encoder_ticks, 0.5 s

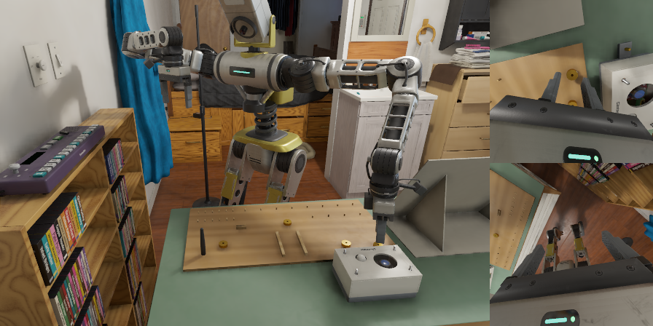R joints 110 41 -85 123 -68 96 -96, 320 -118 327, 0 0 -100, 0 -100 0, 110. L joints 54 101 -91 95 -92 54 106, 240 583 54, -3 8 -100, 94 33 0, 39. Torso joints 421. Base. Camera 1013 748 569, -71 -58 -40, -63 78 0
3298,2510,1076,3450,1278,3141,960,110,2660,3196,1009,3132,1002,2660,3252,39,421,0,0,2048

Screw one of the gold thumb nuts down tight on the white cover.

3298,2510,1076,3450,1278,3141,960,110,2637,3154,983,3088,1004,2611,3252,39,421,0,0,2048
